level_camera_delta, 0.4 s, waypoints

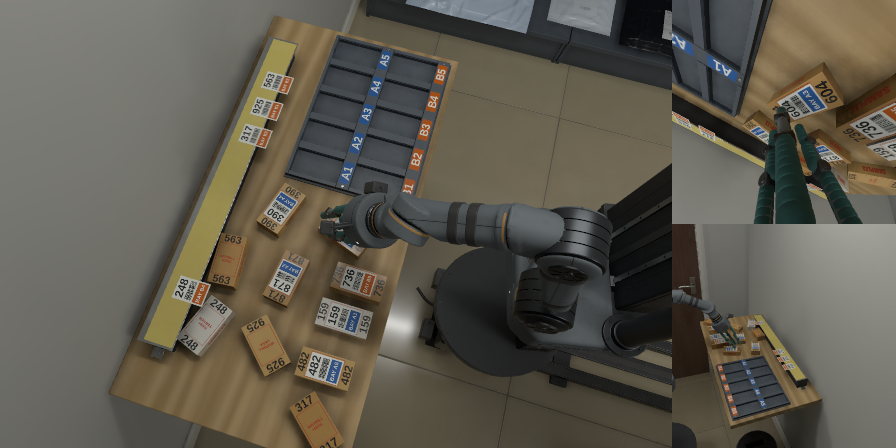R -2 1020 373, -42 86 29, 70 51 -49, 34. Camera 1028, 0 94 34, 100 0 0

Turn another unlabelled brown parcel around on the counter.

R482489469503468505556
